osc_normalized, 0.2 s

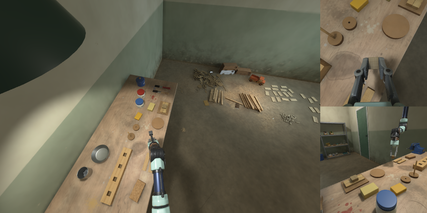R 499 34 106, 57 13 -81, 22 -97 0, 22. Base. Camera 270 -7 925, 54 -5 -84, -9 -100 0

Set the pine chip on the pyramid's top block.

[0.000, 0.002, 0.000, 0.000, 0.000, 0.000, 0.99, 0.204, -0.340, 0.108]
